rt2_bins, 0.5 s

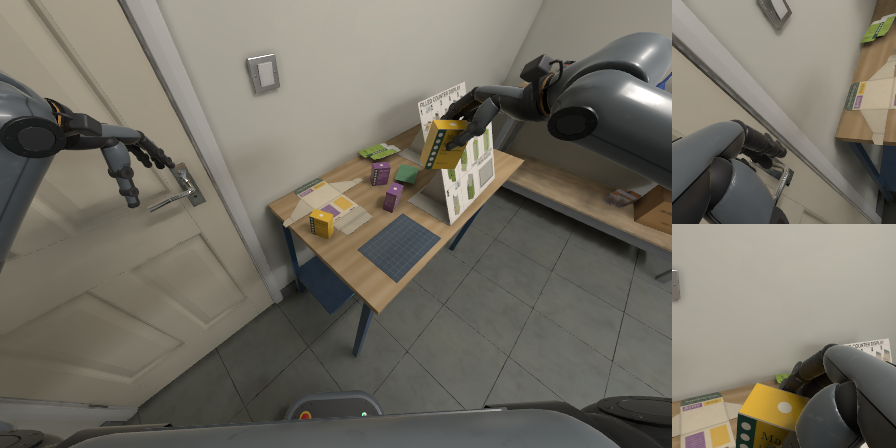R 569 -261 413, 20 48 -86, 98 -9 17, 38, tips 17 18 124, 26 72 125, 6 72 125, -15 71 121. L 499 344 369, 0 0 -100, -100 0 0, 96, tips 17 13 122, 29 -106 123, 6 -107 125, -18 -107 121. Base. Camera 129 -4 639, 66 -3 -75, -4 -100 0

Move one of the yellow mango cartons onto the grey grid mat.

0 131 118 71 128 128 139 194 128 128 128 128 128 128 128 128 128 128 128 128 128 128 128 128 128 128 0 128 128 128 128 128 128 128 128 128 128 128 128 128 128 128
